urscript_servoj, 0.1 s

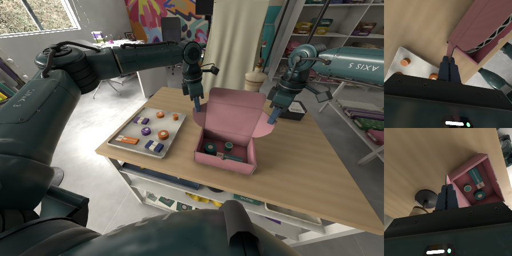R joints 110 28 -109 77 -70 85 -22, 544 -159 185, 0 1 -100, -92 40 0, 2. L joints 103 30 -98 79 104 -82 -18, 547 123 183, 6 -15 -99, -92 -39 0, 2. Torso joints 297. Base. Head 16 42. Camera 109 23 481, 71 20 -67, 27 -96 0
servoj([1.9152, 0.4916, -1.9014, 1.3361, -1.2298, 1.4805, -0.3760]) # right
rq_move(251) # right
servoj([1.7931, 0.5191, -1.7065, 1.3829, 1.8161, -1.4348, -0.3218]) # left
rq_move(251) # left
set_torso([0.297])
set_base([0.000, 0.000, 0.0000])
set_head([0.2768, 0.7384])

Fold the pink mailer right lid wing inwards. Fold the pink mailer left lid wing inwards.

servoj([1.9295, 0.4931, -1.9155, 1.3656, -1.2162, 1.4734, -0.1454]) # right
rq_move(254) # right
servoj([1.8093, 0.5311, -1.7192, 1.4517, 1.7879, -1.4128, -0.0562]) # left
rq_move(254) # left
set_base([0.000, 0.000, -0.0001])
set_head([0.2758, 0.7380])
